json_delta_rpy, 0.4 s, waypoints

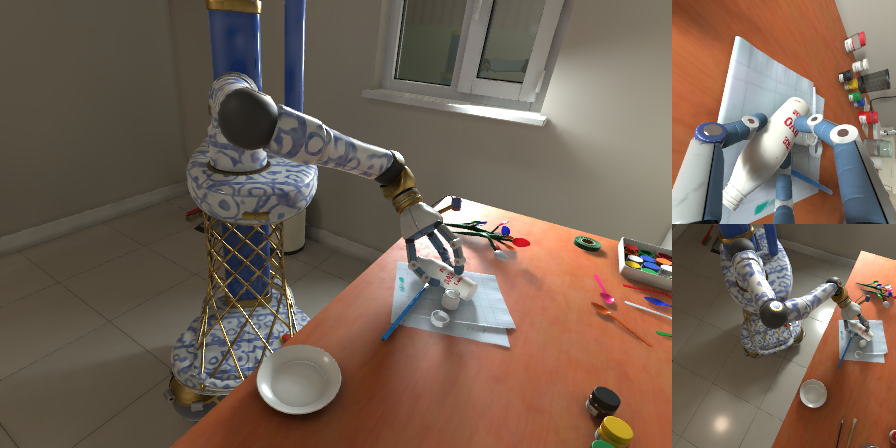R 463 408 784, 69 36 -63, 68 -61 40, 40, tips 0 -30 147, 19 11 147, -28 16 147. Camera 1014 41 1193, -86 21 -46, 20 98 7

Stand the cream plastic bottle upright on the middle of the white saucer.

{"arm": {"position": {"x": 0.1, "y": 0.1, "z": 12.6}, "grip": 0.16, "thumb": {"thumb_x": 0.0, "thumb_y": 4.5, "thumb_z": -1.9}, "index": {"index_x": -4.4, "index_y": -2.5, "index_z": -2.1}, "middle": {"middle_x": 5.6, "middle_y": -3.8, "middle_z": -2.0}}}
